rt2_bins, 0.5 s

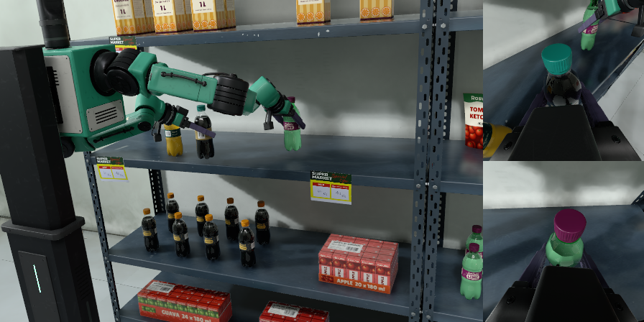R 596 -440 964, 75 -14 -65, -19 -98 0, 56. L 459 -185 965, 65 -54 -53, -64 -77 0, 56. Camera -878 -943 1348, 86 41 -31, 41 -91 -8

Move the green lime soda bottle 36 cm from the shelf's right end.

0 128 128 128 128 128 128 88 172 64 123 128 128 95 92
